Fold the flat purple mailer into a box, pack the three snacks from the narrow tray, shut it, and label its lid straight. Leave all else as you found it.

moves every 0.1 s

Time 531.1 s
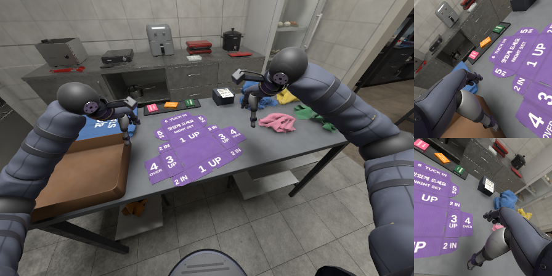C544 R537573356500600500493500600096t515488623i521606624m504606625r487607622l472604602e606561303 L427588348500600500507500400096t515512623i521394624m504394625r487393622l472396602e382585276

hold
R500497500 L500497500
R500491500e500491500 L500491500e500491500
R500483500e500483500 L500484500e500483499
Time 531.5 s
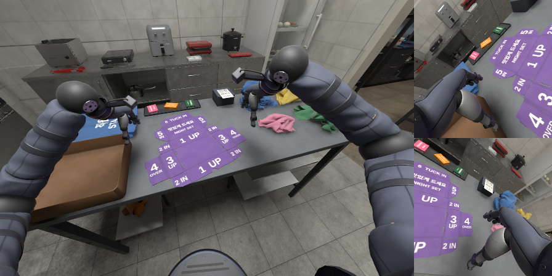C544 R537572356500600500493500600096t515488623i521606624m504606625r487607622l472604602e606562303 L427587348500600500507500400096t515512623i521394624m504394625r487393622l472396602e383586276

R500477499e500478500 L500477499e500478500
R500474499e499476501 L500473499e500477502
R500475500e499477501 L500475500e501478502
R500479500e500479500 L500479500e500479500
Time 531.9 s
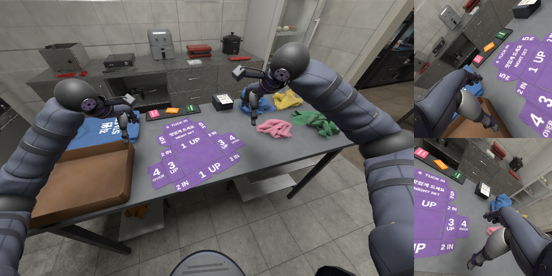C544 R537571356500600500493500600096t515488623i521606624m504606625r487607622l472604602e605561304 L427586348500600500507500400096t515512623i521394624m504394625r487393622l472396602e383585277

R500481500e500480500 L500481500e500479500
R500481500e500481500 L500481500e500480500
R500483500e501482499 L500482500e500481499
R500489500e502486498 L500488500e499485497
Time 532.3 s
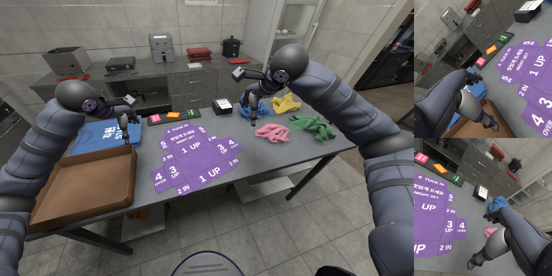C544 R537572357500600500493500600096t515488623i521606624m504606625r487607622l472604602e605561304 L427587349500600500507500400096t515512623i521394624m504394625r487393622l472396602e383585277

hold
hold
hold
L500499500
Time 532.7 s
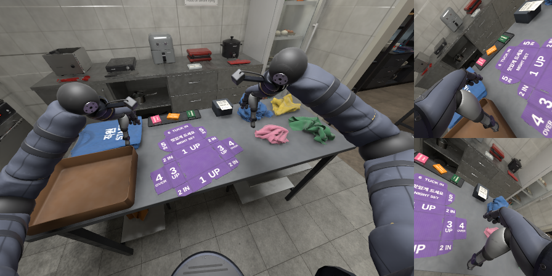C544 R537573356500600500493500600096t515488623i521606624m504606625r487607622l472604602e606561303 L427588348500600500507500400096t515512623i521394624m504394625r487393622l472396602e382585276

hold
hold
Ri498500500m500487500r500495501
Ri496500500m500461491r500472499l501485506
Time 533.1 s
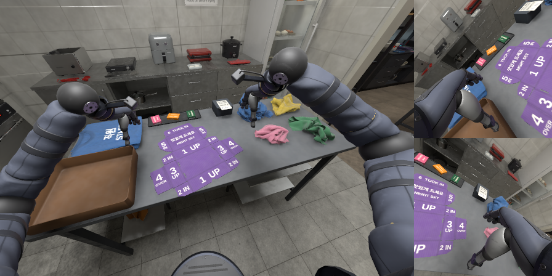C544 R537573356500600500493500600096t515488623i520606624m504599625r487604622l472604602e606561303 L427588348500600500507500400096t515512623i521394624m504394625r487393622l472396602e382585276

Ri495500500m501443468r501440477l505454502
Rm502452453r502440452l507436478
Ri498500500m502475459r504464447l506451454
Rr502491466l504479458
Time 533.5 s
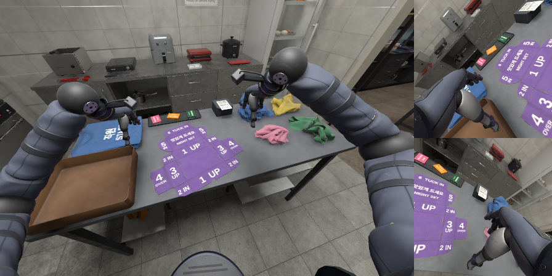C544 R537573356500600500493500600071t515488623i516604624m506544578r490540573l478537574e606561303 L427588348500600500507500400096t515512623i521394624m504394625r487393622l472396602e382585276

Rl501499479
Rm500500498r500501497l500502494
Rr500500498l500501497
R499500499499500501500r500500499
R496502497498500503500l501500498
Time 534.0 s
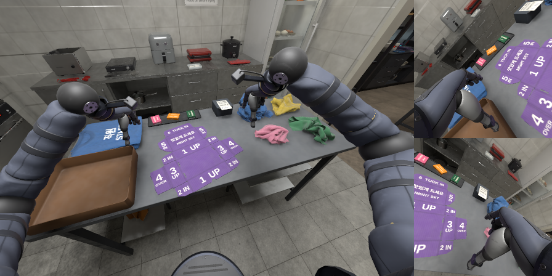C544 R537573356500600499493501600072t515488623i516605624m506543575r490540566l478539561e606561303 L427588348500600500507500400096t515512623i521394624m504394625r487393622l472396602e382585276

R493505495497500505500
R490507493496499508500e505502496
R487508490494499510500e505501496
R484509487492500513500e504503496
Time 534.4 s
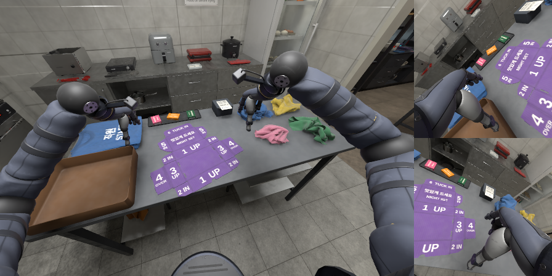C544 R532576353488599493492506599072t515488623i516605624m506543575r490540566l479539560e607562302 L427588348500600500507500400096t515512623i521394624m504394625r487393622l472396602e382585276

R481510485489501515500e504505496
R479509482487501517500e505506495
R476508479485502520500e507507493
R475505476482504522500e506508493
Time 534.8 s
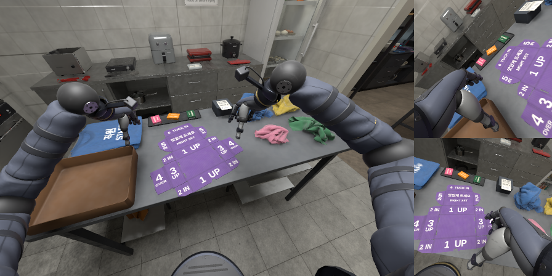C544 R522580344463589475490523597072t515488623i516605624m506543575r490540566l479539560e609564300 L427588348500600500507500400096t515512623i521394624m504394625r487393622l472396602e383585276

R474501474479505523500e506508493
R474497472476506524500e507508492
R475493472473508525500e508507491
R477487474469510526500e509507490
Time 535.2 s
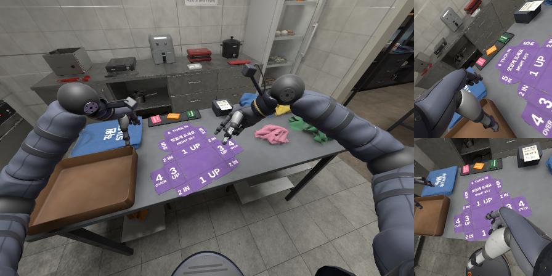C544 R509577331432556453485552584072t515488623i516605624m506543575r490540566l479539560e612568297 L427588348500600500507500400096t515512623i521394624m504394625r487393622l472396602e382585276

R480481476465511526500e509508489
R484477480462513526500e510508487
R488473487458514525500e510508487
R492472495455515525500e508508488
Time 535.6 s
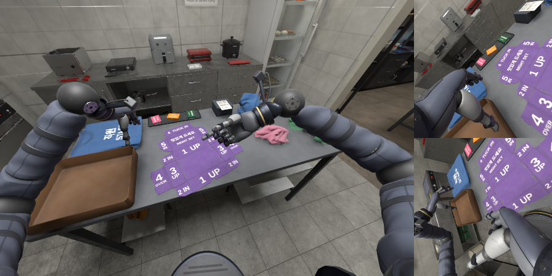C544 R501565323411496454472583547072t515488623i516605624m506543575r490540566l479539560e616571292 L427588348500600500507500400096t515512623i521394624m504394625r487393622l472396602e382585276

R497472503452515524500e509508487
R502474512448515524500e508507487
R506472522447516525500e506507489
R508466532450517527500e502507494
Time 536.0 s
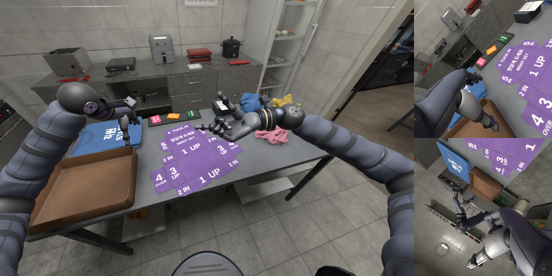C544 R501551330417444502444582489072t515488623i516605624m506543575r490540566l479539560e619574287 L427588348500600500507500400096t515512623i521394624m504394625r487393622l472396602e382585276

R511463540455518528500e498507499
R514468544457518527500e496506502
R518478544457516527500e495508503
R521490542456515526500
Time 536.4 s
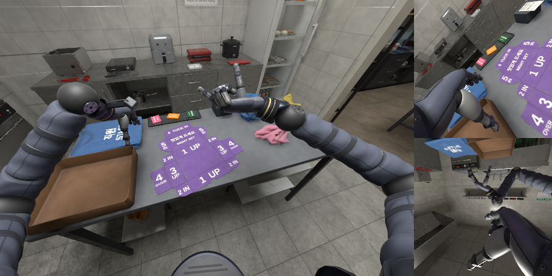C544 R509537351452439563412535466072t515488623i516605624m506543575r490540566l479539560e618576287 L427588348500600500507500400096t515512623i521394624m504394625r487393622l472396602e383585276

R522503538455514525500
R522513533456514524500
R519524527456513522500e494509503
R517531519457511520500e494509502
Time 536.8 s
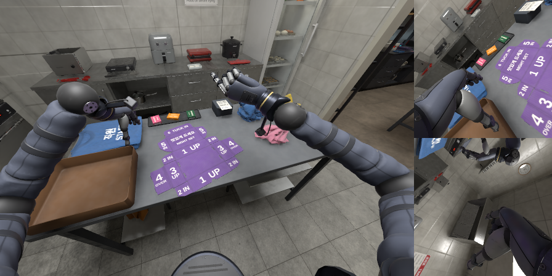C544 R519544367483486598404481481072t515488623i516605624m506543575r490540566l479539560e616578288 L427588348500600500507500400096t515512623i521394624m504394625r487393622l472396602e382585276

R514537511457510518500e495508502
R511540503458510516500
R508541495460510513500
R506540488462510511500e495504503
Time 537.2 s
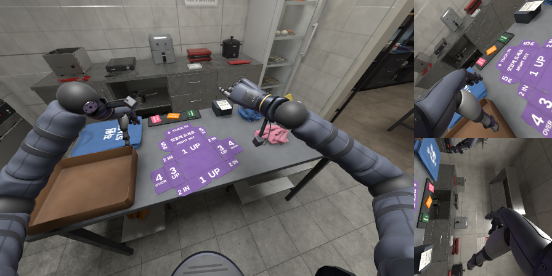C544 R525564369494546589412456517072t515488623i516605624m506543575r490540566l479539560e615580289 L427587348500600500507500400096t515512623i521394624m504394625r487393622l472396602e382584276

R504538482464509509500e495507502
R504536478466508507500e496506501
R504532475469507505500e497504501
R503528473472506503500e496504502
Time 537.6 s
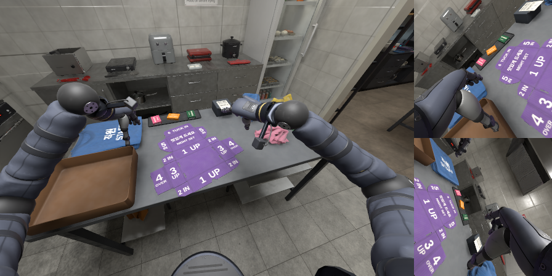C544 R527582358496584555421464549072t515488623i516605624m506543575r490540566l479539560e613584289 L427588348500600500507500400096t515512623i521394624m504394625r487393622l472396602e382585276

R502524472474505502500e497503502
R502519473476505501500e497502502
R503515475479504500500e497502502
R504513477483503499500e498502501
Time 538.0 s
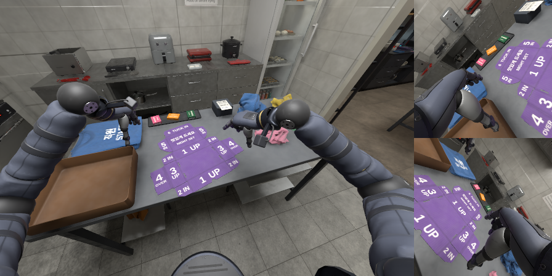C544 R528592345497598521426484565072t515488623i516605624m506543575r490540566l479539560e612585289 L427588348500600500507500400096t515512623i521394624m504394625r487393622l472396602e382585276

R503510480486503499500e498502501
R503507484488502499500e498501501
R502505487491501499500e498501501
R502503491494501499500e498501501
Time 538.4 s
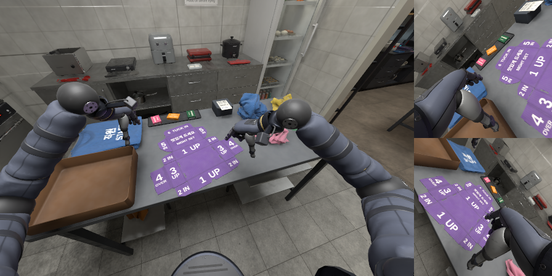C544 R529595337499600503427497569072t515488623i516605624m506543575r490540566l479539560e612586289 L427588348500600500507500400096t515512623i521394624m504394625r487393622l472396602e382585276

R501501495496501499500
hold
hold
R500500500
hold
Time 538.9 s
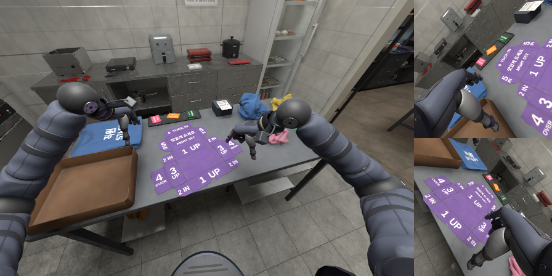C544 R530596335500600500428500570072t515488623i516605624m506543575r490540566l479539560e611586290 L427588348500600500507500400096t515512623i521394624m504394625r487393622l472396602e382585276

R498503499t500504501i499496501 L502502500500501500500t500496501i500504501m500504500r500504500l500503502
R488515497501498501500t500512501i499489501 L514511503500508500500t500489501i500512501m500512500r500512500l500509505
R477529494501496501500t500511501i500489501 L526520507500514500500i500512501m500512500r500512500
R473535493501496501500t500512500i500487496 L531524508500517500500t500487500i500512500m500512500r500512500l501509504
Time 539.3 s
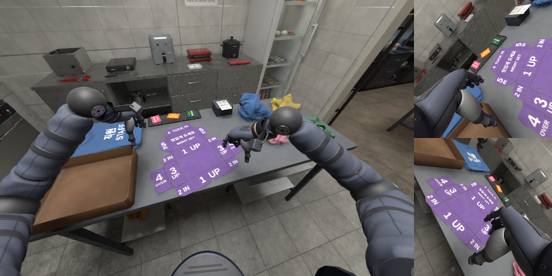C544 R524602334499600501426499567057t515498624i515595625m506543575r490540566l479539560e609590290 L433592350500600500496500400083t515503624i521405626m504404625r487403622l472403606e384587277

R472535493501496502500t500510494i500487489 L531524508500518500500t500488500i500511500m500512500r500512500l501510503
R472535492502495502500t500512487i501486483 L530524507500518500500t500487500i500511500m500512500r500512500l500509502
R472535492502495501500t501512483i501492488 L530523507500518500500t500488500i500511500m500512500r500512500l500508501
R472535493501496501500t500505490i501497492 L530523507500517500500t500495500i500504500m500505500r500505500l500506500
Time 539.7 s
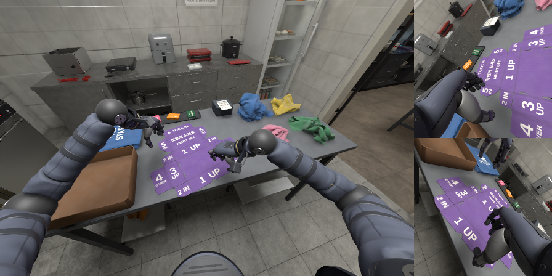C544 R512618331497600502421496562034t516512613i516579610m506543575r490540566l479539560e602599288 L447603353500600499469499405056t515489624i521418626m504418625r488417622l472414609e390592280

R472535493501496502500t499502496i499501500 L530523507501517500500t500497500i500504500m500505500r500504500l500506500
R473535492502496502500t499503500i500498500m500500499r500500499l500500499 L530523507501518500500m500501500r500502500
R475532493502496502500t500502498i500499500r501500500 L530523507500518500500t500491499i500506499m500503499
R484519495t500502500i501496498r500500499 L530523507500517500500t500498500i500502500m500501500
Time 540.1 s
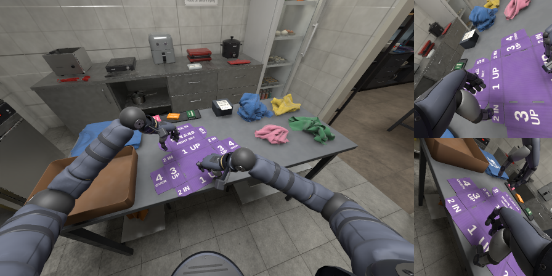C544 R500634328495600504418493557030t515516609i516577609m506543574r490540566l479539559e595608286 L460613357499600499444499417047t515485624i521423625m504422625r488421622l472420609e397596283

R495506498t500505499i501494497m500500497r500500497l500500498 L530523508500517499500t500491499i500505499m500503499
Rt501509498i501491497l501500497 L530523507500518499500t500503500i500498500m500500501
Rt501499498i500503500m500500501r500500501l500500501 L530523507501517500500i500498500
Rr500500502 L531524507501517500500
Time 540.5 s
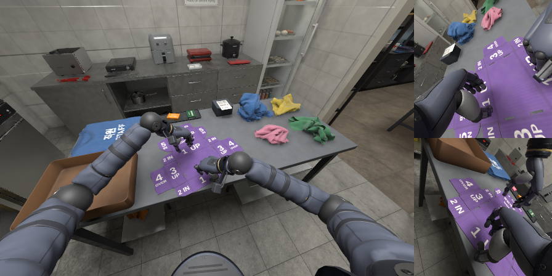C544 R498635327494600504418493556020t516522607i517571606m506543572r490540563l479539557e594609285 L473624360499600500424499435044t515482624i521424625m504423626r488421622l472420609e406599288

Rt500494500i499507502l500500502 L529522507500516500500
Rr500500501 L517513504500510500500
L505504501
hold
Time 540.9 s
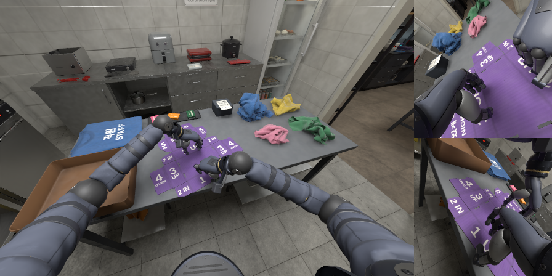C544 R498635327494600504418493556029t516516607i516578608m506543574r490540566l479539559e594609285 L481630362499600500415499448046t515484624i521423625m504422626r488421622l472420609e412599291

hold
L500500500
R500501501 L500502500
R500506500 L500509500
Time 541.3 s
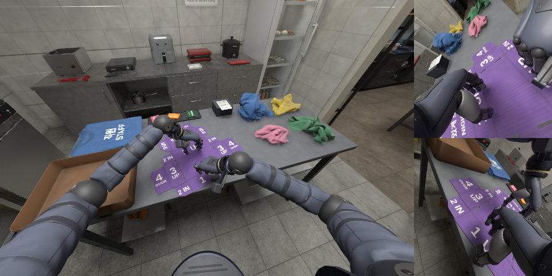C544 R498635327494600504418493556030t516516607i516578608m506543574r490540566l479539559e594609285 L481630362500600500415500447046t515484624i521423625m504422626r488421622l472420609e413600291

R499512499 L499517500
R499515500 L499521500
R499513500 L499522500
R500508500 L498523499
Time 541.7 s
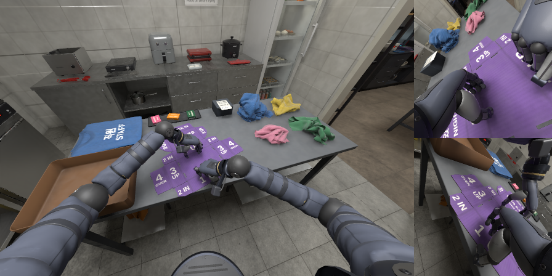C544 R498641327494600504418493556030t516516607i516578608m506543574r490540566l479539559e594611283 L481639362500600500415500447046t515484624i521423625m504422626r488421622l472420609e413603289

L497523497
L496522497
Lt500500501m500499500
L496522498
